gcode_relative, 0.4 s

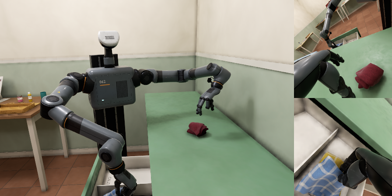R 605 -120 734, -15 -33 -93, 35 86 -36, 0, tips 16 33 123, 24 49 124, 6 48 124, -14 43 56. L 440 447 964, 0 1 -100, -14 99 1, 92, tips 17 8 124, 29 -101 125, 6 -101 125, -13 -40 67. Base. Camera 1282 -276 1338, -89 38 -26, 40 92 -4

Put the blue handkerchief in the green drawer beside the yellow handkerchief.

T1 G91 G1 X13.1 Y34.9 Z-43.0 A0.3 B0.2 C0.0 S0.0
T2 G91 G1 X0.0 Y0.0 Z0.0 A0.0 B0.0 C0.0 S92.1
